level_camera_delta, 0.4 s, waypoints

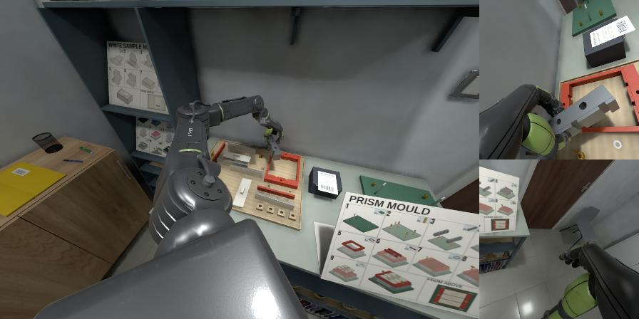R 437 219 -305, 0 100 0, 91 0 42, 96, tips 15 -12 123, 21 106 124, 4 106 125, -13 107 122, -28 104 102. L 163 486 641, -2 100 0, -99 -2 -13, 26, tips 15 -27 124, 24 -67 126, 7 -67 126, -10 -42 56, -22 -42 51. Base. Head 66 43. Camera 1430, 0 69 73, 100 0 0

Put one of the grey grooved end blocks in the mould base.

R500500499500500500500t500500500 L500494500500500500485t506457479i497523492m499521490r500500500l501501501 B519483481
